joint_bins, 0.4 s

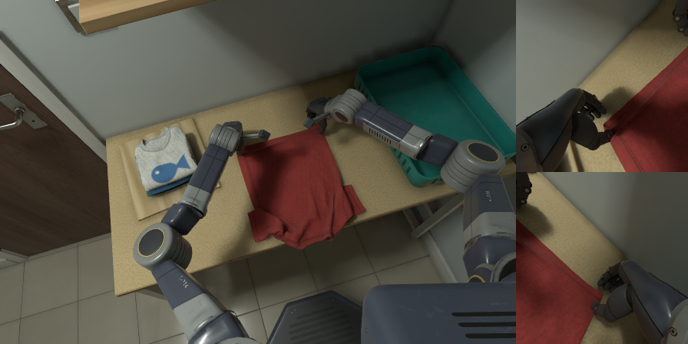R joints 24 72 -84 55 56 -51 27, 692 -145 825, -1 0 -100, 99 17 -1, 32, tips 15 23 124, 21 70 125, 4 70 125, -13 71 121, -27 72 109. L joints 21 72 -84 53 55 -51 29, 694 117 826, -1 0 -100, -98 18 1, 32, tips 15 -24 124, 21 -70 125, 4 -70 125, -12 -71 121, -28 -73 109. Torso joints 530. Base. Camera 131 126 1687, 46 -4 -88, -26 -96 -9

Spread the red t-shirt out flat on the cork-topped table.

132 131 131 136 115 138 135 97 128 127 128 128 129 128 128 129 128 128 129 128 128 129 128 132 131 132 136 115 138 136 97 128 129 128 128 127 128 128 127 128 128 127 128 128 127 128 128 128 128 128
